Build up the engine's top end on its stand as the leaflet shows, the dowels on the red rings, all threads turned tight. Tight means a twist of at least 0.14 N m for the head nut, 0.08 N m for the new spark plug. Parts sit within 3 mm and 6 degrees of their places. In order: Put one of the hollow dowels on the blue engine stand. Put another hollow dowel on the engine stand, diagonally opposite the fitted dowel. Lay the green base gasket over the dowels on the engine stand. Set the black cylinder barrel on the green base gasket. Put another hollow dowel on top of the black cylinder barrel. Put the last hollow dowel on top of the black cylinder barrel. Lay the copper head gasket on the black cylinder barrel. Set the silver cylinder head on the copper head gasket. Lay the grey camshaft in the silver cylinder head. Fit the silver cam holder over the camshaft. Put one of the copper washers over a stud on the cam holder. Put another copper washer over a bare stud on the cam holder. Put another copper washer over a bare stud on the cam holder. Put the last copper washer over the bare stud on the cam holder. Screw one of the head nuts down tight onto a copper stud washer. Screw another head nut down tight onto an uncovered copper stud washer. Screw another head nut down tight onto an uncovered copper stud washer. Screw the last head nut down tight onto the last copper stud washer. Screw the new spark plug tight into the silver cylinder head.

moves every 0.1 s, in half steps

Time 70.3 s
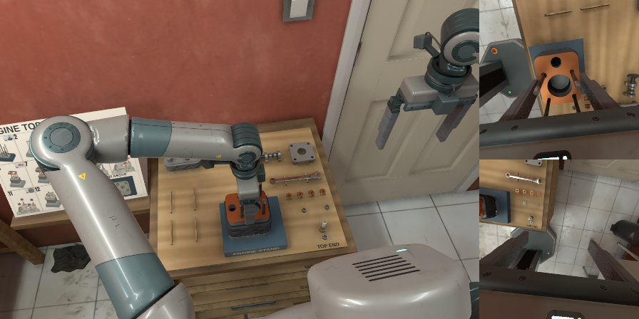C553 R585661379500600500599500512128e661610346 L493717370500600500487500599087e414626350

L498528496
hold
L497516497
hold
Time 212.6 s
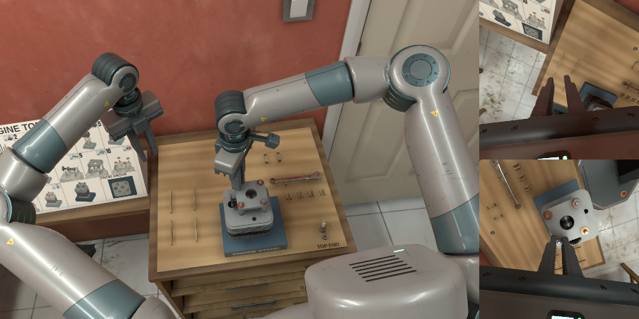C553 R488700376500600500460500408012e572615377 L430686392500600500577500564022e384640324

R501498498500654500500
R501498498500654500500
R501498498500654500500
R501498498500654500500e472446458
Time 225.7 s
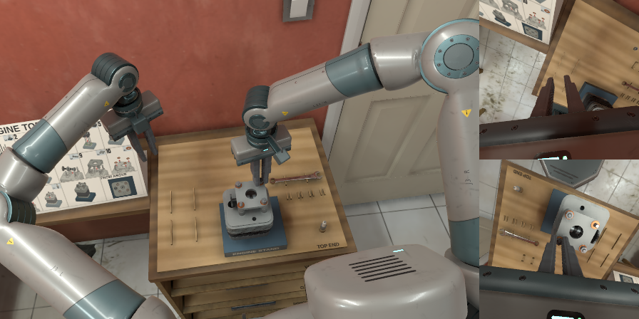C553 R502699378500600500403500477012e575589360 L430686392500600500577500564022e384640324

R501500498500654500500
R501500498500654500500
R501500498500654500500
R501500498500646500500
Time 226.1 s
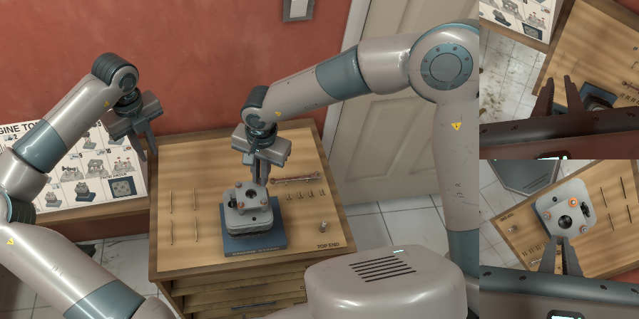C553 R502699378500600500416500555012e566582349 L430686392500600500577500564022e384640324

R501500498500610500500
hold
hold
hold
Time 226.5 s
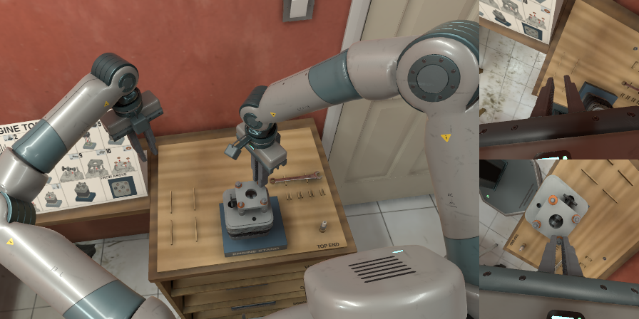C553 R502699378500600500443500582012e561579343 L430686392500600500577500564022e384640324

hold
R503500497500500500500
hold
R503500497500498500510
R503500497500498500508
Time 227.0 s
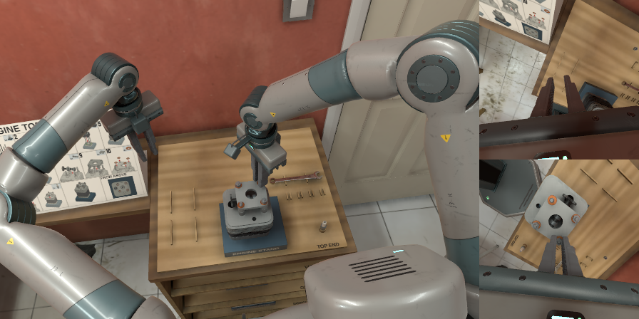C553 R502699378500600500444500583015e560579342 L430686392500600500577500564022e384640324

hold
hold
R503498500500492500500
R503498497498458499500e537526552
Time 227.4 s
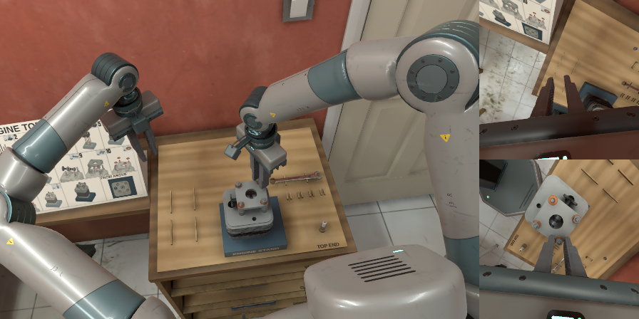C553 R502699378500600500443500582020e560579343 L430686392500600500577500564022e384640324

R501498498500416500500e563544581
R503498500500382500500
R503498503502366501500
R503498500502360501500
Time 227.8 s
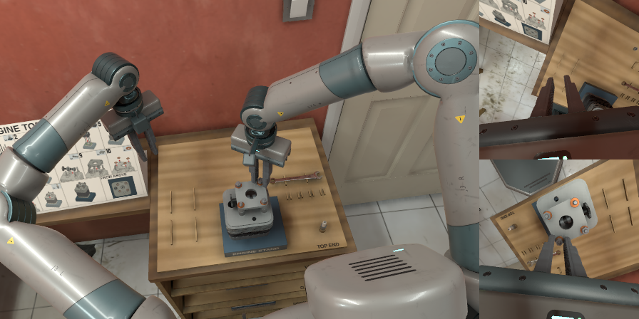C553 R502699378500600500406500535020e570585354 L430686392500600500577500564022e384640324

R501496498500358500500
R501498498500358500500
R503498500500358500500
R503498500500358500500
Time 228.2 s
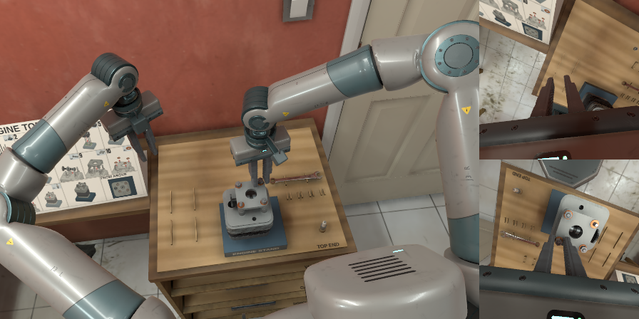C553 R502699378501600500405501470020e577593364 L430686392500600500577500564022e384640324

R503498500500358500500e531560550
R501498498500356500500
R501498498499356502500
R501498498499356502500e521558541
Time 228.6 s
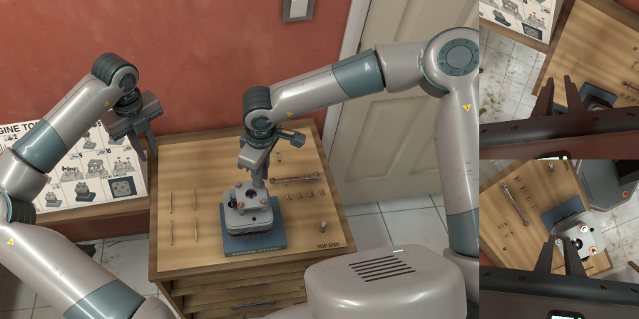C553 R502699378500600500460500408020e582602371 L430686392500600500577500564022e384640324

R503498500500358500500
R504498498500358500500
R503498497500356500500
R503500497500356500500e513556532
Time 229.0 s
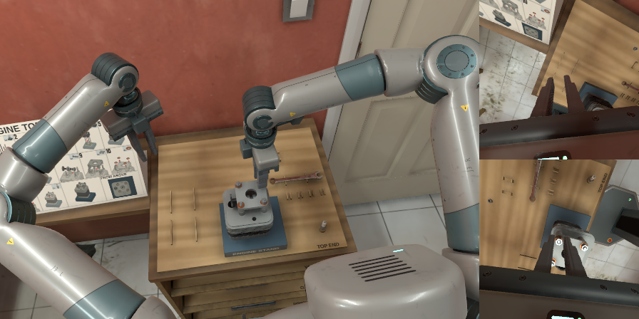C553 R502699378500600500534500406020e585610376 L430686392500600500577500564022e384640324

R503500500500356500500
R501500498500356500500
R503498497500356500500e506550524
R503498497500356500500
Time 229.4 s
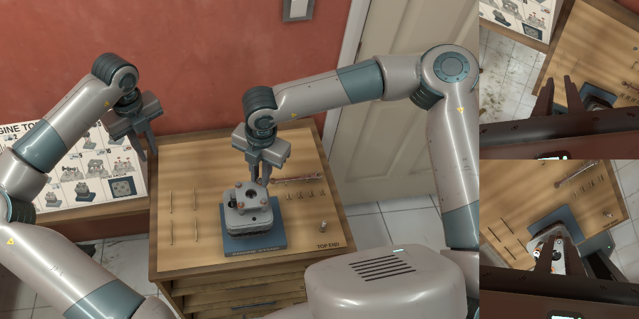C553 R502699378500600500590500456020e586618380 L430686392500600500577500564022e384640324

R504498498500364500500
R503498500500400500500
R503498500500440500500
R501498498
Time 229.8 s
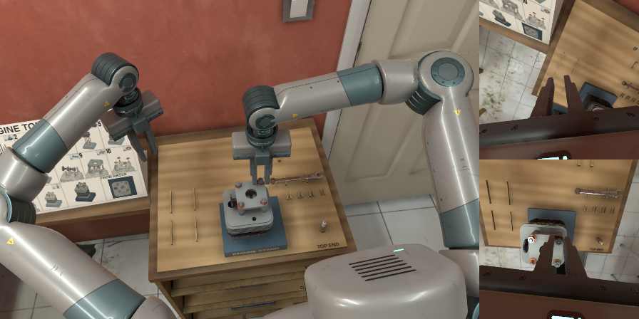C553 R502699378500600500600500506020e587624383 L430686392500600500577500564022e384640324

R501498496500490500480
hold
R503498497
hold
R503498497500508500500
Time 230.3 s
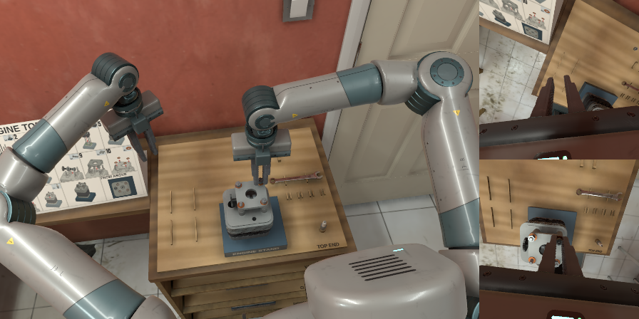C553 R502699378500600500600500508012e587624383 L430686392500600500577500564022e384640324

R503498497500546500500e495484493
R503498497500590500500
R503498497500628500500
R503498497500646500500e491456480
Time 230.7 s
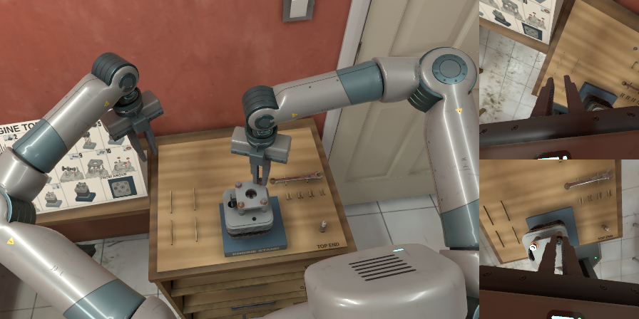C553 R502699378500600500593500464012e587621382 L430686392500600500577500564022e384640324

R503498497500652500500
R503498497500654500500
R503498497500654500500e483448473
R503498497500654500500
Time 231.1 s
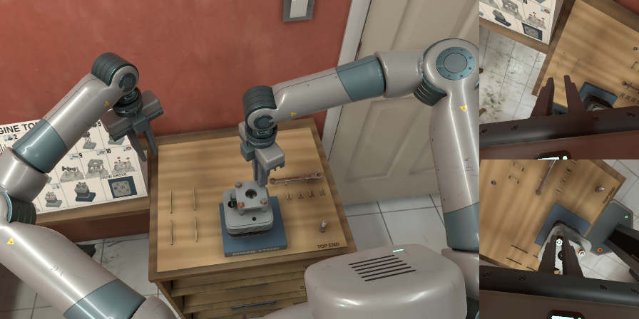C553 R502699378500600500538500408012e586613378 L430686392500600500577500564022e384640324

R503498497500656500500
R503498497500656500500e479446466
R503498497500656500500
R503498497500656500500
